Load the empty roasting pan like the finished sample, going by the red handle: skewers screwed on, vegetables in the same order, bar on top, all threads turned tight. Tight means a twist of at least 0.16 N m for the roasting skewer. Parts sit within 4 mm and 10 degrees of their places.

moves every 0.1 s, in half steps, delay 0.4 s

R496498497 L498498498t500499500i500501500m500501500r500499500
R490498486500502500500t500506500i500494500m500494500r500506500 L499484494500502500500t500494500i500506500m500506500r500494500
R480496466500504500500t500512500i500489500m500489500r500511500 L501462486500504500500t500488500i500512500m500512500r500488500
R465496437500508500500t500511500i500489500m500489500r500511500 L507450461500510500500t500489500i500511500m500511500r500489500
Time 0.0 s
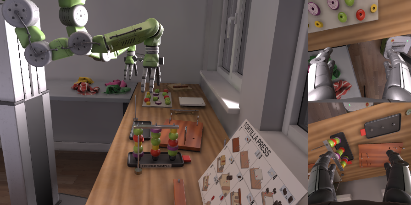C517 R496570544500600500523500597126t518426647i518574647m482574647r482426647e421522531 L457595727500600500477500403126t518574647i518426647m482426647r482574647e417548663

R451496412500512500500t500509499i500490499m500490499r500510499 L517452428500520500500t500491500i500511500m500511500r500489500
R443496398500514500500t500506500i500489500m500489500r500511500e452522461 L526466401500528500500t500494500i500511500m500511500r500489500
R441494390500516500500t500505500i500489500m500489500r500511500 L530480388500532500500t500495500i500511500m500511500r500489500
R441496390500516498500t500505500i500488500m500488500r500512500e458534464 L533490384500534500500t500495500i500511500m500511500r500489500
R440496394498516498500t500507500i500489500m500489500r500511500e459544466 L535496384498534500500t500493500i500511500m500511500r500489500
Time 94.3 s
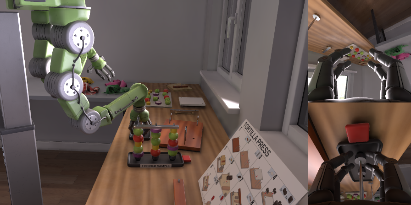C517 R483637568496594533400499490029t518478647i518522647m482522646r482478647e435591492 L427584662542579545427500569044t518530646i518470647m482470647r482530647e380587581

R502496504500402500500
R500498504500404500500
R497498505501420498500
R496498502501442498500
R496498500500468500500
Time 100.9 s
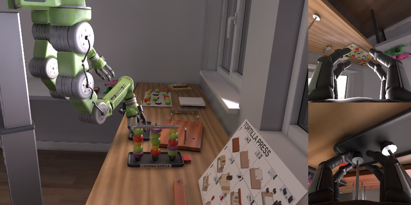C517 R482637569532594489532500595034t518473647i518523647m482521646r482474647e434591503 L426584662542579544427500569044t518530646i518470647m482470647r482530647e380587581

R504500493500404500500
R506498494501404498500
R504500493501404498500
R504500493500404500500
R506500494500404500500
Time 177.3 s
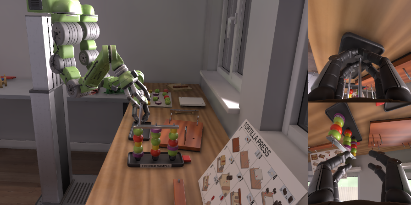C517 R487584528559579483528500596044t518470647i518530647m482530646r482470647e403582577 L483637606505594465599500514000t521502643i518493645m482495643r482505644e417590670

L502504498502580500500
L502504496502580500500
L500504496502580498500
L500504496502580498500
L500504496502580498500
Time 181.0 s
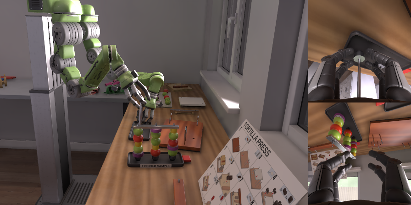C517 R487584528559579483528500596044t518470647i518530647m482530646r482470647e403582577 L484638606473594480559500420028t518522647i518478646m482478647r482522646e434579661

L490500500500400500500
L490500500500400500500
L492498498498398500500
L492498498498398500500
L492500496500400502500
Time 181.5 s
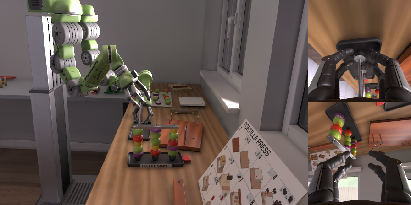C517 R487584528559579483528500596044t518470647i518530647m482530646r482470647e403582577 L483638606500594466600500500028t518522647i518478646m482478647r482522646e417590670

L494500496500400502500
L498498494500398500500
L498500494500402500500
L500498494498418500500
L502498498498438500500
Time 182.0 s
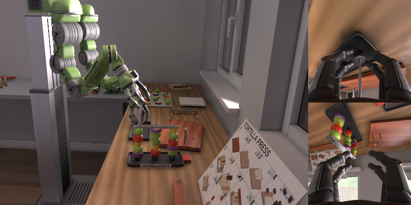C517 R487584528559579483528500596044t518470647i518530647m482530646r482470647e403582577 L482638606527594480559500581028t518522647i518478646m482478647r482522646e409593670

L502498500500466500500
hold
hold
L496500504t500497500i500502500m500503500r500497500
L498502504t500495500i500504500m500506500r500495500
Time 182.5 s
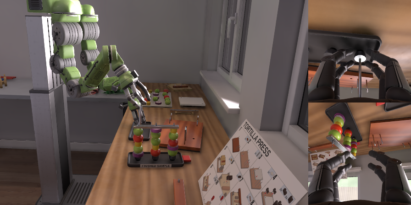C517 R487584528559579483528500596044t518470647i518530647m482530646r482470647e403582577 L482637605534594503489500599028t518522647i518478646m482478647r482522646e413590661

Lt500495500i500504500
Lt500495500i500504500m500506500r500495500
Lt500495500i500504500m500506500r500495500
Lt500495500i500504500m500506500r500495500
Lt500495500i500504500m500506500r500495500
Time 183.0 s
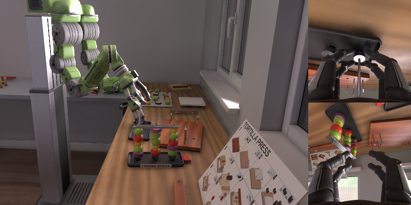C517 R487584528559579483528500596044t518470647i518530647m482530646r482470647e403582577 L482638605534594504487500599022t518519647i518480646m482482647r482519647e413590662

Lt500499500i500504500m500501499r500495500
Li500504500m500500499r500499500
Li500504500
Lt500498499i500501500m500504499r500497499
Lt500486494i500517492m500521491r500479491
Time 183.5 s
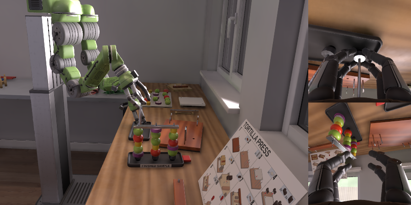C517 R487584528559579483528500596044t518470647i518530647m482530646r482470647e403582577 L482638605534594504487500599010t518512647i518486646m482488648r482513647e413590662

L498500502500514500500t500477488i500530483m500533482r500467481
L496500504500532500500t500477488i500530482m500533480r500467480
L496504506500556500500t499479487i500532478m500530480r500469479
L498504506500574500500t498477485i500536474m500533477r500466476
L498504506500582502500t498475482i500538470m500536473r500463472
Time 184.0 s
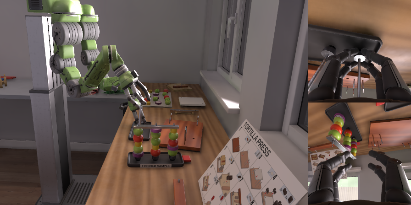C517 R487584528559579483528500596044t518470647i518530647m482530646r482470647e403582577 L483638605534594503491500600000t519507645i518492645m482495644r482506644e412590662

L500504506500584502500i500538471
L500504506500586502500t498474482i500539470r500462472
L500504506502586502500
L500504504502584502500
L502504504502584502500
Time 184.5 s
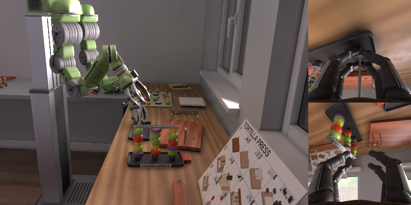C517 R487584528559579483528500596044t518470647i518530647m482530646r482470647e403582577 L483638605530594481553500585000t520505644i518492645m482495643r482505643e409593670

L502504504502584500500
L502504502502584500500
L502504502504584500500
L502504500504584500500
L502504500502584500500
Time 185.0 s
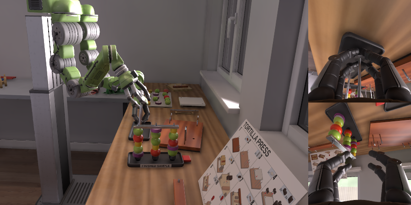C517 R487584528559579483528500596044t518470647i518530647m482530646r482470647e403582577 L483638606508593465597500522000t520505644i518492645m482495643r482505643e415591671

L502504500502584500500
L500504498504584498500
L500504498504584498500
L500504498502584498500
L498504498502582498500
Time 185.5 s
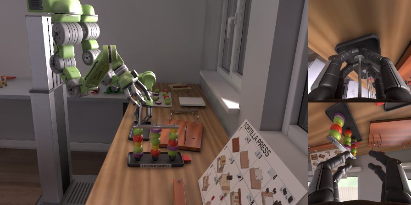C517 R487584528559579483528500596044t518470647i518530647m482530646r482470647e403582577 L483638605479593471581500441000t520505644i518492645m482495643r482505643e429583665

L498504498502570496500
L498504498502554496500
L498504500500532496500t497478485
hold
hold
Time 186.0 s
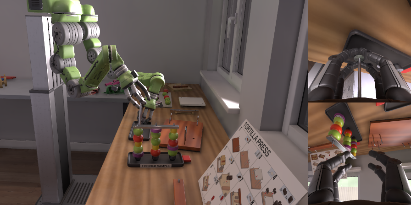C517 R487584528559579483528500596044t518470647i518530647m482530646r482470647e403582578 L483638605466593489529500404000t521502643i518491645m482497643r482506643e441571655

L498504502502520498500
L498504500502534498500
L498504500500526498500
Lm500530476r500458468
Lt496481486
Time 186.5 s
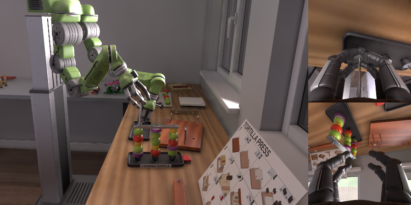C517 R487584528559579483528500596044t518470647i518530647m482530646r482470647e403582577 L483638605465594496511500401000t522500642i518491645m482500642r482508645e442568652

hold
Lt497481486i500540471m500529477r500458469
L500500502t497491493i500528483m500517488r500470481
Lt497513502i500501497m500490502r500498496
Lt497527504i500480501m500469505r500520500
L500498500t498530506i500476502m500464506r500521501
Lt498526503i500475502m500462505
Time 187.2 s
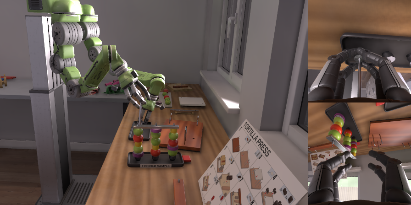C517 R487584528559579483528500596044t518470647i518530647m482530646r482470647e403582577 L483638605466594500501500400000t522499642i518491645m482501641r482509646e443567650

Lt499511501i500489501m500480502
Lt499503500i500498500m500497500
Re502498500 L500496504t500498500m500504500e502504500
L508478504i500498501m500505500
L520456508500496500500
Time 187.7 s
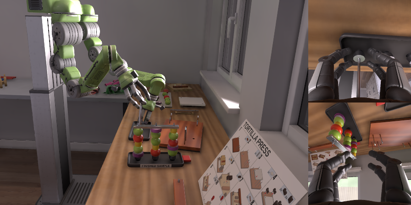C517 R487584528559579483528500596044t518470647i518530647m482530646r482470647e403582577 L483638605466594500500500400048t519533647i518469646m482466646r482530647e443567650

L534432519500482502500i500499500
L541422535500468502500i500501500
L537432555498452502500
L525452570498440504500
L513470576498434504500
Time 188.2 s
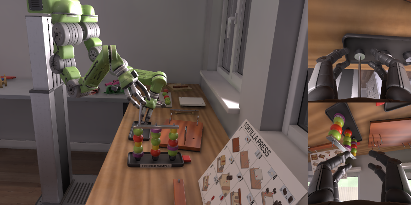C517 R487584528559579483528500596044t518470647i518530647m482530646r482470647e403582578 L487632606466594499503500400049t519532647i518467647m482467647r482531647e445564651

L505484576498434504500
L501494576498434506500
L501498574498432506500
L503500576498432504500
L501502578498434502500
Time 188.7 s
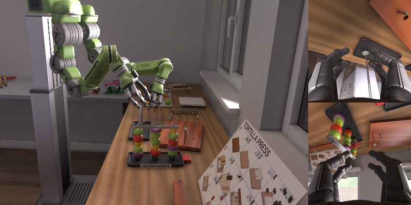C517 R487584528559579483528500596044t518470647i518530647m482530646r482470647e403582578 L495618622469593480551499414048t519532647i518468647m482468647r482532647e442569666

L501500578498434502500
L501500578498434502500
L501500580496434502500
L501500578496434502500
L503500580496434500500
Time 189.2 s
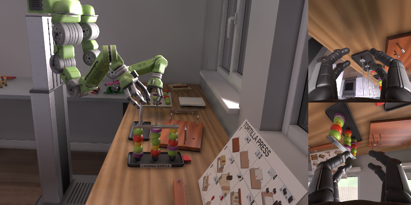C517 R487584528559579483528500596044t518470647i518530647m482530646r482470647e403582578 L496618641485592463592499462048t519532647i518468647m482468647r482532647e431581680

L503500580498434500500
L501500580498434500500
L501500582498432500500
L499500582498432498500
L499500582498434498500
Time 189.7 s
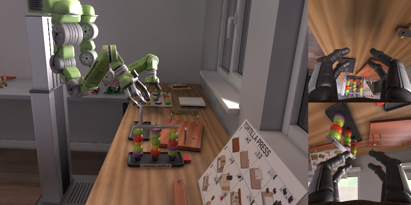C517 R487584528559579483528500596044t518470647i518530647m482530646r482470647e403582578 L498618663511590457597500523048t519532647i518468647m482468647r482532647e418589688

L499500582498434498500
L499500582498432498500
L499500582498432496500
L497500582500432496500
L497500582500432498500
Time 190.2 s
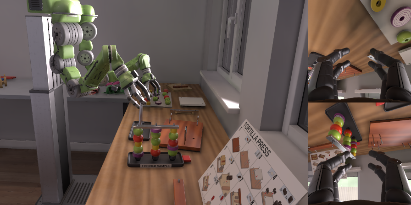C517 R487584528559579483528500596044t518470647i518530647m482530646r482470647e403582578 L499618685535589469565500576048t519532647i518468647m482468647r482532647e408594691

L497498582500432498500
L497498582502432496500
L497500582502434496500
L497502586502434496500
L501506588502432498500
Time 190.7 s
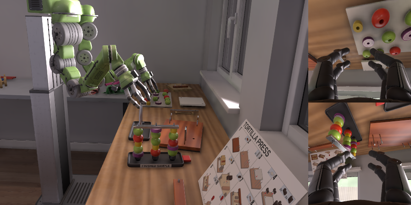C517 R487584528559579483528500596044t518470647i518530647m482530646r482470647e403582578 L500618711549587499500501600048t519532647i518468647m482468647r482532647e402595691

L510512590502436498500
L515518586502444498500
L519520568504462498500
L521518544502482500500
L512512520500494500500
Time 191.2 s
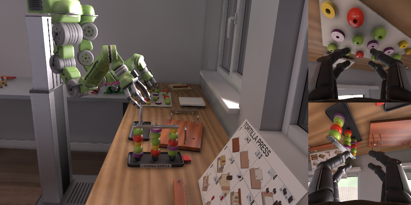C517 R487584528559579483528500596044t518470647i518530647m482530646r482470647e403582578 L500619733544586527447501585048t519532647i518468647m482468647r482532647e407595693

hold
hold
L498498500
L500502502t500502500i500497500m500498500r500503500
L506512504502500500500t500505500i500495500m500495500r500505500
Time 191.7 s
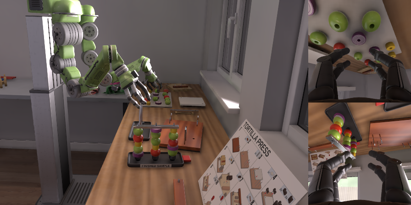C517 R487584529559579483528500596044t518470647i518530647m482530646r482470647e403582578 L504623746537585537428500570048t519532647i518468647m482468647r482532647e413594696

L512524508r500505500
L514538508
L510548508
L504544504
L500530502
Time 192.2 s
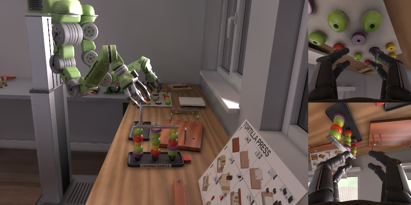C517 R487584529559579483528500596044t518470647i518530647m482530646r482470647e403582578 L506626747537585538429500570056t519536647i518464647m482464647r482535647e414594696

L498514500
hold
hold
hold
L496502498t500497500i500503500m500503500r500497500
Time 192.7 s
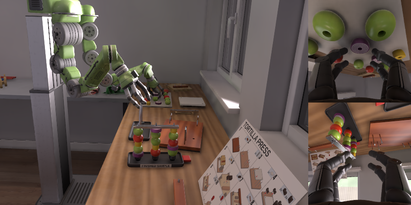C517 R487584529559579483528500596044t518470647i518530647m482530646r482470647e403582578 L508635748537585538428500570058t519537647i518463647m482463647r482537647e414595696

L496506498t500491500i500508500m500508500r500492500
Lt500488500i500512500m500512500r500488500
Lt500496499i500506499m500506499r500494499
Lt500495498i500510498m500508498r500492498
hold
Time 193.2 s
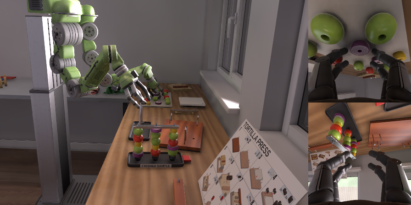C517 R487584529559579483528500596044t518470647i518530647m482530646r482470647e403582578 L507636748537585538429500570051t519533647i518466647m482466647r482534647e413595696

Lt500492499i500510498m500506499r500493499
L498494498
L498472496
L498448492500502500500t500494499i500508498m500500501r500501500
L494424474500504500500t500496499i500506499m500497501r500504501
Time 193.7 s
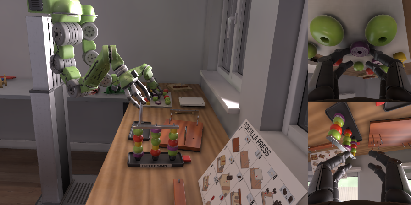C517 R487584529559579483528500596044t518470647i518530647m482530646r482470647e403582578 L507637748537585538429500570043t519529646i518471647m482477645r482522645e413595696

L491410448500506500500
L487418418500512500500
L482436398500514502500i500507499m500500499r500500499
L482456386500516502500t500495499i500508499m500501500r500498500
L482468380498516500500t500494498i500509498m500502499r500498499
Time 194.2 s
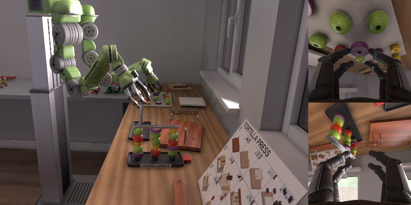C517 R487584529559579483528500596044t518470647i518530647m482530646r482470647e403582578 L506622742538585537430500572043t519529647i518470647m482477646r482523646e413594695

L480474376498518500500t500492498i500511497m500504499r500496499
L480476376498518500500
L480476378498518502500i500511498m500502500r500498500
L480474378500518502500
L480474376500518500500
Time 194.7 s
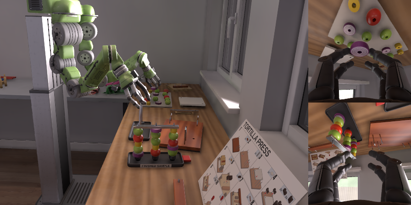C517 R487584528559579483528500596044t518470647i518530647m482530646r482470647e403582578 L502609711543585531442500581042t519529646i518471647m482479645r482521645e408594688

L480474376498518500500
L478476376498518500500
L478476376498518500500
L480474378498516502500
L480474378498518502500
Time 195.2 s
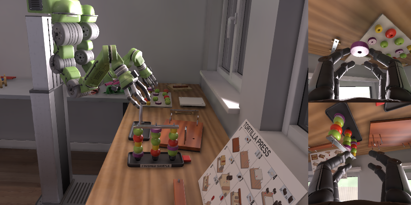C517 R487584528559579483528500596044t518470647i518530647m482530646r482470647e403582578 L497602678548585524455499589042t519528646i518471647m482481645r482519645e406592683

L480474378498518500500
L480474378500518500500
L478474378500518500500
L478474380498518500500
L480474386498516500500
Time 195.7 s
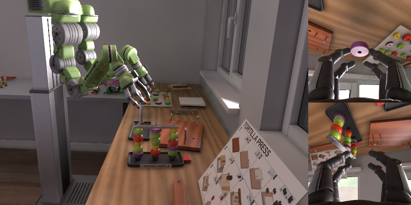C517 R487584528559579483528500596044t518470647i518530647m482530646r482470647e403582578 L492596645550585516470500595042t519528646i518471647m482481645r482519645e411588673

L482476394498516500500
L485482418498514500500
L489486444498510500500
L494492474t500494499i500509498m500499500r500501500
Lt500496500i500507499m500497501r500503501
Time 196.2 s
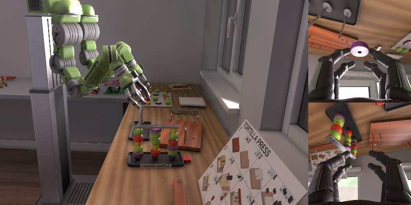C517 R487584528559579483528500596044t518470647i518530647m482530646r482470647e403582578 L487589613552585509484499599042t519528646i518471647m482481645r482519645e415581657

Lt500495499
L498498502
L498500502
L500510502498500500500
L502522504
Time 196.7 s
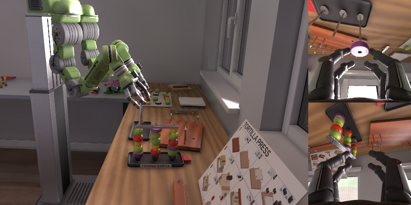C517 R487584528559579483528500596044t518470647i518530647m482530646r482470647e403582578 L486588605552585506489500599042t519529647i518471647m482479645r482521645e416579652

L502526504
L502528504
L500532502
L498540502
L498556502
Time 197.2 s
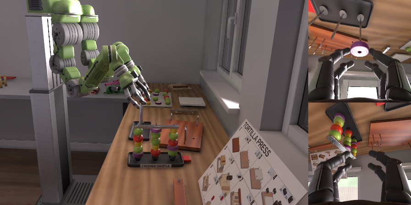C517 R487584528559579483528500596044t518470647i518530647m482530646r482470647e403582578 L486592605552585506489500599042t519529647i518470647m482478645r482522646e416581654

L498574502
L498584502
L498586502
L498586502
L498582502
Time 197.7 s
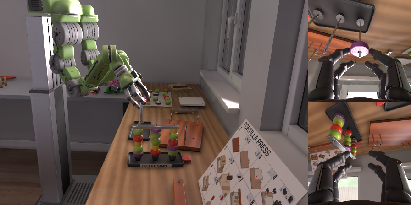C517 R487584528559579483528500596044t518470647i518530647m482530646r482470647e403582578 L487606605552585506489500599042t519529647i518470647m482478645r482522646e413587657

L498568502
L498548500
L498524500
L498506502
hold
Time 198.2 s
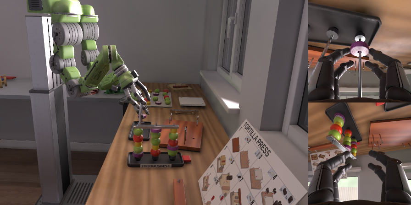C517 R487584528559579483528500596044t518470647i518530647m482530646r482470647e403582578 L487628605552585506488500599042t519529647i518470647m482478645r482522646e410593662

L500498502
Lt500496499i500505499
Lt500499500i500502500
L498500502t500501500i500499500
Lt500501500i500499500m500498500r500502500
Lt500502500i500498500m500497500r500503500
Lt500502500i500498500m500497500r500503500
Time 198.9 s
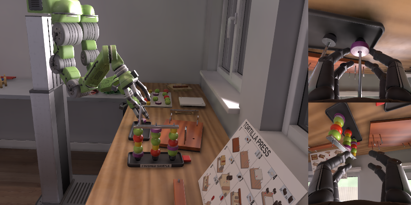C517 R487584528559579483528500596044t518470647i518530647m482530646r482470647e403582578 L487631605552585506489500599043t519529647i518471647m482478645r482522646e409593663

L496496502t500505500i500495500m500492501r500508501
L478484500t500505500m500490501r500511501
L458468503t500503500m500491501
L440452517500496500500i500498499m500494500r500506500
L433442537500490500500
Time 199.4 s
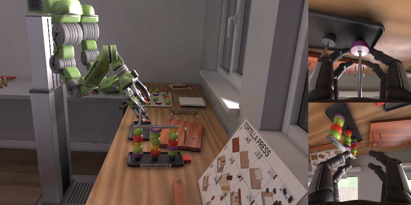C517 R487584528559579483528500596044t518470647i518530647m482530646r482470647e403582578 L486631605552585506489500599052t519534647i518466647m482472646r482528646e409593663

L445450569500482500500
L466464597502476500500
L490480616502474502500
L508494626502472502500
L516500630502470500500
